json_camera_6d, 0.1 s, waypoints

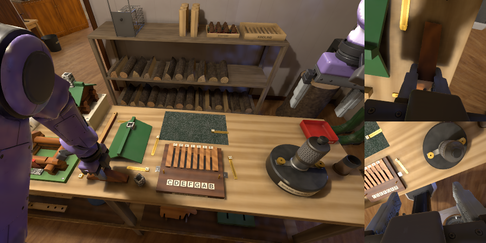R 341 -40 423, 0 69 73, 95 23 -22, 94. L -292 191 629, 0 69 72, -10 72 -69, 27. Base. Camera 1488, 0 -69 -73
{"right": {"position": [0.341, -0.040, 0.423], "rotation": [0.316, -0.687, 0.654, 0.949, 0.231, -0.216], "gripper": 0.094}, "left": {"position": [-0.292, 0.191, 0.629], "rotation": [0.995, 0.071, -0.070, -0.100, 0.721, -0.686], "gripper": 0.027}, "base": [0.000, 0.000, 0.000]}

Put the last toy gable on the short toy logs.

{"right": {"position": [0.340, -0.039, 0.422], "rotation": [0.316, -0.687, 0.654, 0.949, 0.231, -0.216], "gripper": 0.094}, "left": {"position": [-0.292, 0.163, 0.600], "rotation": [0.994, 0.081, -0.069, -0.106, 0.722, -0.684], "gripper": 0.018}, "base": [0.000, 0.000, 0.001]}
